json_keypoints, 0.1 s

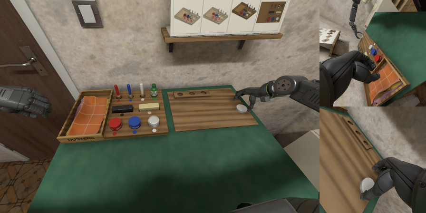R 487 -505 856, 0 0 -100, 98 18 0, 73, tips 13 -3 104, 18 82 106, 4 82 105, -11 82 102, -23 82 89. L 455 298 1001, 28 -2 -96, 9 100 1, 19, tips 16 -28 105, 18 -60 105, 3 -60 105, -10 -61 102, -23 -62 92. Base. Head -12 46. Camera 131 -17 1299, 68 -14 -72, -20 -98 0
{"right": {"points": [487.0, -505.7, 975.9, 441.4, -513.7, 855.9, 532.6, -496.9, 856.0], "thumb": [12.6, -3.5, 104.2], "index": [17.7, 82.0, 105.6], "middle": [3.6, 81.7, 105.4], "ring": [-10.6, 82.1, 102.4], "little": [-23.4, 81.8, 89.0]}, "left": {"points": [421.6, 300.7, 1116.7, 456.9, 317.8, 1001.6, 453.4, 279.0, 1001.4], "thumb": [15.7, -28.3, 104.9], "index": [17.9, -59.8, 105.4], "middle": [3.3, -59.9, 105.1], "ring": [-10.4, -60.6, 101.9], "little": [-23.0, -62.1, 92.0]}, "base": [0.0, 0.0, 0.000], "head": [-0.202, 0.801]}

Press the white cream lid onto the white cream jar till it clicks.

{"right": {"points": [488.1, -523.9, 957.0, 442.7, -532.6, 836.9, 533.9, -516.1, 837.0], "thumb": [12.7, -3.4, 104.2], "index": [17.6, 81.8, 105.6], "middle": [3.6, 81.8, 105.4], "ring": [-10.6, 82.3, 102.3], "little": [-23.1, 81.5, 89.0]}, "left": {"points": [421.6, 300.8, 1116.6, 456.9, 317.5, 1001.5, 453.4, 279.3, 1001.3], "thumb": [15.8, -28.3, 104.9], "index": [17.7, -59.6, 105.6], "middle": [3.3, -59.7, 105.3], "little": [-23.0, -62.2, 92.0]}}
